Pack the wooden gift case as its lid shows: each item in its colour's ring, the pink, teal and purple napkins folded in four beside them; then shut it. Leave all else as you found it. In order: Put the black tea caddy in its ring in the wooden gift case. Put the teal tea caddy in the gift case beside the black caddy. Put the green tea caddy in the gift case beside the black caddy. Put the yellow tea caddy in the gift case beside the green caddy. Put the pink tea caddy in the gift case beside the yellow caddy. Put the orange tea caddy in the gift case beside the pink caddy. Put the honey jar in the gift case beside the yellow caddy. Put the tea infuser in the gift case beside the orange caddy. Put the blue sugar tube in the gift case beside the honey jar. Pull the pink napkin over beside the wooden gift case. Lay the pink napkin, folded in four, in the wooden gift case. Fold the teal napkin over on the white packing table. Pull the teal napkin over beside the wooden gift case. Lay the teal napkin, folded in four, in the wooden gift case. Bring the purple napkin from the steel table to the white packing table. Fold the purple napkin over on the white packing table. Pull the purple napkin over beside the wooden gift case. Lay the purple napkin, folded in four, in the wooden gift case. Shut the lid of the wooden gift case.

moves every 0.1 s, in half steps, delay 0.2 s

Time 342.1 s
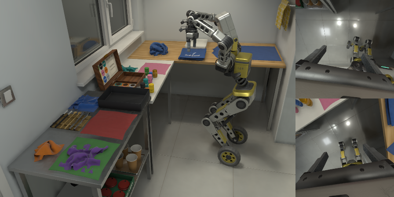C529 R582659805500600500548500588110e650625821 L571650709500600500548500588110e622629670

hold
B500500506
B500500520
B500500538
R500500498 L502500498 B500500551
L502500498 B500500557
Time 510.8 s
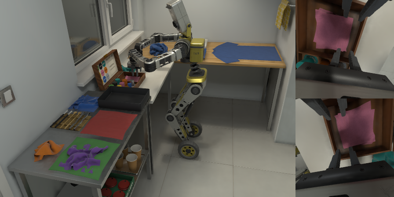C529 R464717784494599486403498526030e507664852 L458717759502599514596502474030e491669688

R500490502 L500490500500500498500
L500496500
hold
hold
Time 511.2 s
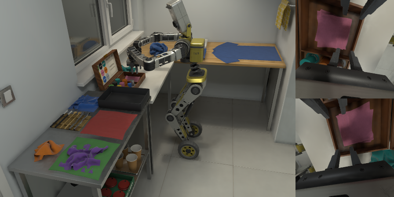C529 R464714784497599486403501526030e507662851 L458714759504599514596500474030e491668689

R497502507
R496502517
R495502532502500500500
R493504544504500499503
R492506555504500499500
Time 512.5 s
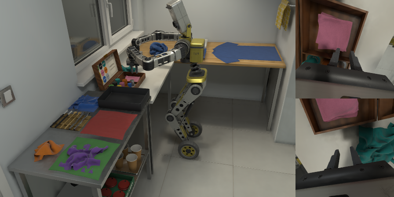C529 R459717820499600493403501526036e514663872 L457714764504599512596499474033e487668694

R486512587506500499500e517494529 L492502547496500501500
R486514579 L491500551497500503500
R489512570504500499503 L491500553497500503503
R491514561504500499500 L491502553496500501500
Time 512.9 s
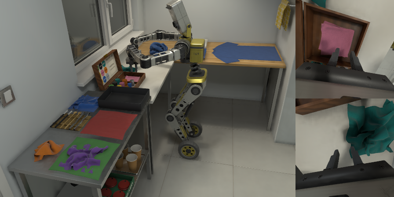C529 R455720839500600497403501526036e518663879 L455715773503600509596499474033e482668705

R491514553 L489502554494500501500
R492516539504502501500 L490502555
R495518526 L492502555497500503500
R497522513 L493502551497500503500
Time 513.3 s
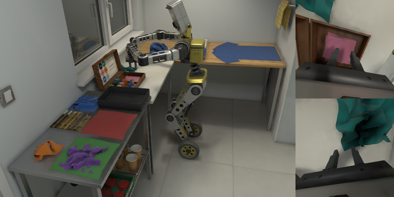C529 R453723852500600499403500526039e519665881 L453715785502600505596499474036e479667718

R497526507 L492500549496500501500
R498534502 L491500543496498501500e497486552
R500540502 L492500539497500503503e500488545
R500542502 L495502534
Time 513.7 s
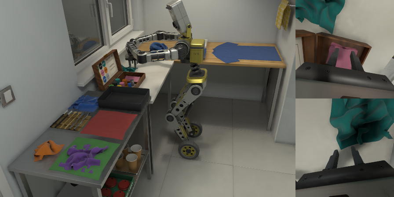C529 R452728855500600500404500527039e520668881 L451715797502600502597499474036e477666730

R498538502 L496502528498500500500
R498530500 L496500519
R500520500 L498500511
L499500504
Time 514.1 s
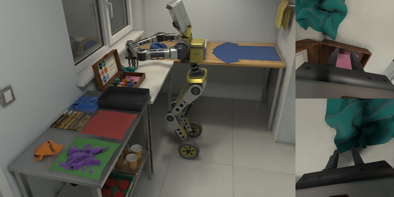C529 R452737856500600500404500527039e519672880 L450715804501600500597499474036e478665738

hold
hold
hold
hold
R500502500
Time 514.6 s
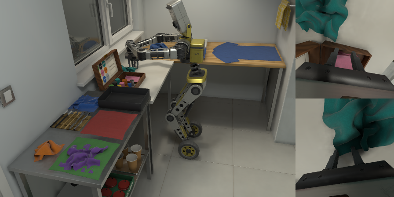C529 R452739856500600500404500527039e519672880 L449715805501600500597499474039e478665738

hold
R500504500
hold
R500504500
R500504500
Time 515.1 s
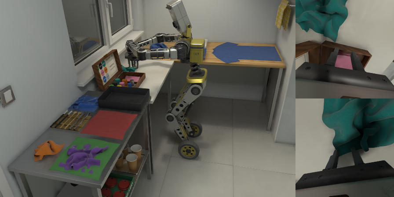C529 R452739856500600500404500527039e519673880 L449715805501600500597499474039e478665738

R500506500
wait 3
R500506502500500498491
hold
R500506500500500500500
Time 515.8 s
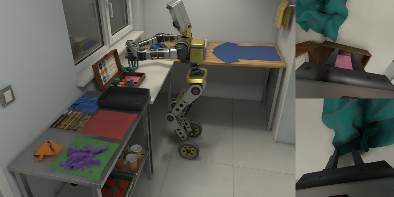C529 R452740856500600500404500526036e519673879 L449715804500600500597500474039e478665738

hold
R502508502500500500493
hold
hold
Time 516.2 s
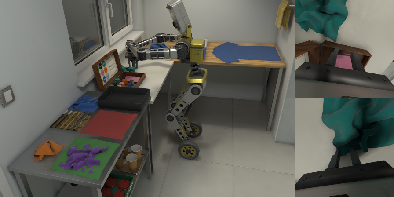C529 R452740856500600500404500526023e519673880 L449715804500600500597500474039e478665738

hold
R502506502500500498491
hold
R500508502
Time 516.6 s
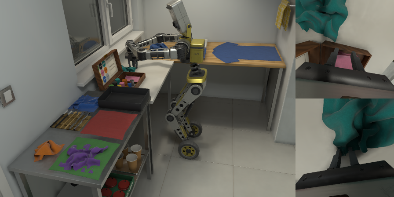C529 R452740856500600500403500526014e519673880 L449715804500600500597500474039e478665738

hold
R502506502500500500494
hold
hold
hold
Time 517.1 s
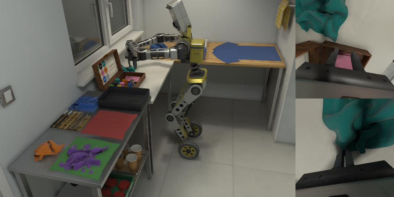C529 R452740856500600500403500526007e520673880 L449715804500600500597500474039e478665738

R500506502500500498495
hold
hold
hold
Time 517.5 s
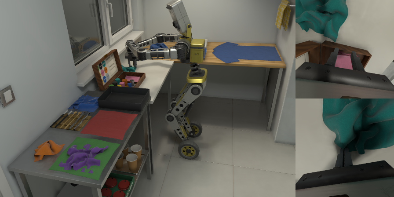C529 R452740856500600499403500526002e519673880 L449715804500600500597500474039e478665738

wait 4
R502504502502500500500
R502502502
R502498502
R503494503500502500500
R504494507
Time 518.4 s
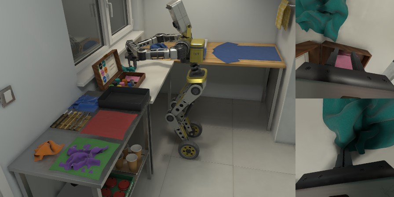C529 R453739856500600500403500526002e519673880 L449715804501600500597499474039e478665738

R506496511
R510496516500502500500
R513496522500504500500
R518496527500504500500
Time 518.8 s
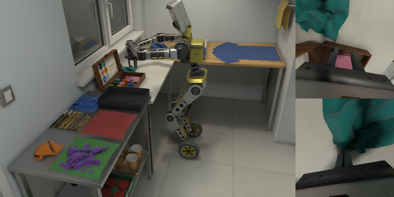C529 R454738858500600500404500527002e521672882 L449715804501600500597499474039e478665738

R521498532500504500500
R522498536500504500500
R523500538500504500500
R525500538500506500500
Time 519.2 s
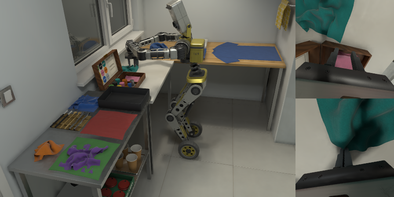C529 R458738865500600500405500530002e526672888 L449715804501600500597499474039e478665738

R524498536
R522498534500504498500
R521500532500506498500e523490520
R519500529
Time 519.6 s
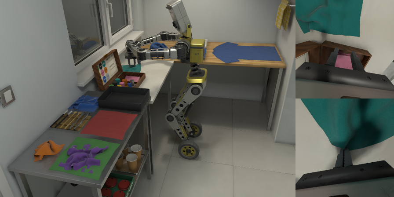C529 R463737873500600500406500533002e532672894 L449715804501600500597499474039e478665738

R515498523500502500500
R512498516500502500500
R506500511
hold
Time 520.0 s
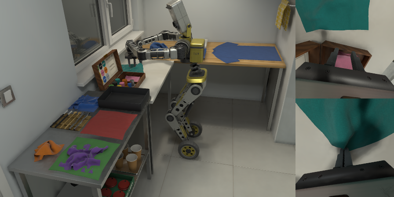C529 R467737879500600500407500536002e536670897 L449715804501600500597499474039e478665738

R500500502
hold
hold
L505502505500498500500
L513504512500494500500
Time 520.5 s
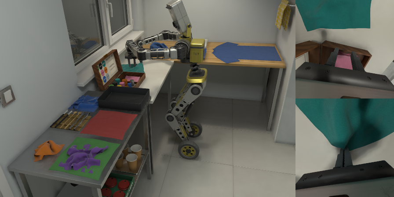C529 R467737879500600500407500536002e536670898 L449715804501600500597499474039e478665738

L523510520500490500500
L529514529500488500500
L536516535500484500500
L541518538500482500500
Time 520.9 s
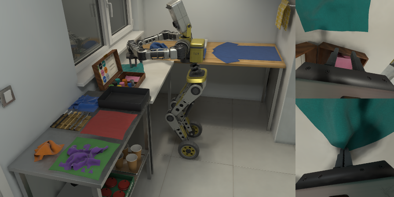C529 R467737879500600500407500536002e536670898 L454717809501600500598499481039e478666741

L543520538500482500500
L541522538500482500500
L538524535500484500500
L535524531500486500500
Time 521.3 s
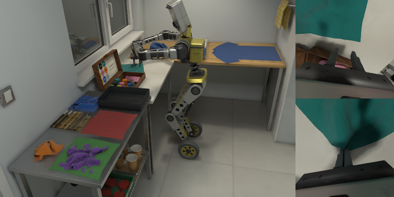C529 R467737879500600500407500536002e536670898 L463722817500600500600500495039e479669747

L527522523500490500500
L518524517500494500500
L510526510500496500500
L505528503e502506500
